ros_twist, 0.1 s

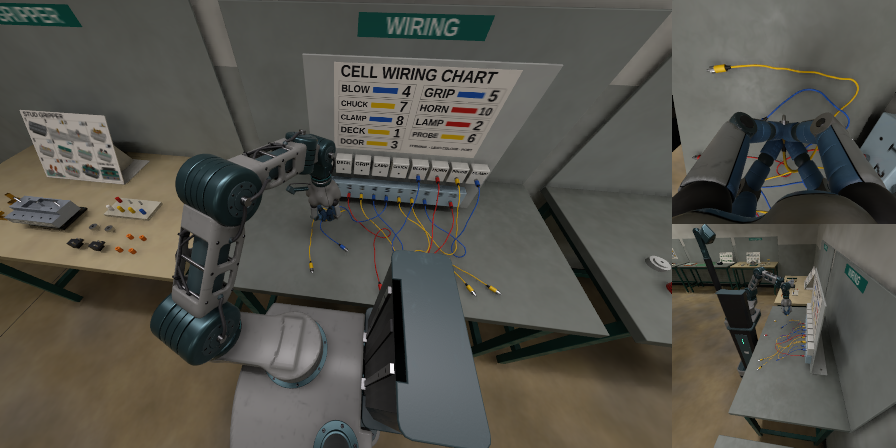R 45 -414 140, -4 -2 -100, -54 -84 4, 6, tips 0 -10 154, 8 0 153, 0 15 155, -15 0 155. Base. Head -83 52. Camera -51 88 736, 7 -62 -78, -99 -12 0

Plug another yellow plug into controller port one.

twist: {linear: {x: -0.014, y: -0.096, z: -0.010}, angular: {x: -0.21, y: -0.06, z: -1.42}}
gripper: {position: 0.000}
thumb: {thumb_x: 0.000, thumb_y: 0.000, thumb_z: 0.000}
index: {index_x: 0.000, index_y: 0.000, index_z: 0.000}
middle: {middle_x: 0.000, middle_y: 0.000, middle_z: 0.000}
ring: {ring_x: 0.000, ring_y: 0.000, ring_z: 0.000}
cmd_vel: {linear: {x: 0.000, y: 0.000}, angular: {z: 0.00}}
head: {pan: 0.00, tilt: 0.00}
